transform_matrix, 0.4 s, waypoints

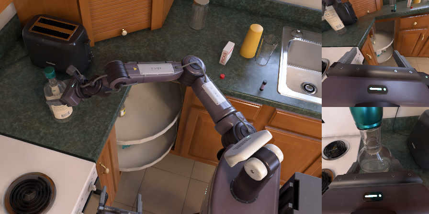R 757 -209 562, 87 3 -49, 4 -100 1, 80. L 409 46 461, 26 -91 -31, -94 -17 -29, 110. Camera 237 407 1494, 12 -59 -80, -96 -28 6
right matrix: 0.489 0.037 0.871 0.757 0.025 -0.999 0.029 -0.209 0.872 0.008 -0.490 0.562; gripper: 0.080
left matrix: -0.208 -0.943 0.259 0.409 -0.368 -0.170 -0.914 0.046 0.906 -0.285 -0.312 0.461; gripper: 0.110

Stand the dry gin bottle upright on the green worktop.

right matrix: 0.479 0.055 0.876 0.798 0.035 -0.998 0.043 -0.177 0.877 0.010 -0.480 0.546; gripper: 0.070
left matrix: -0.210 -0.943 0.259 0.409 -0.367 -0.169 -0.915 0.047 0.906 -0.287 -0.311 0.462
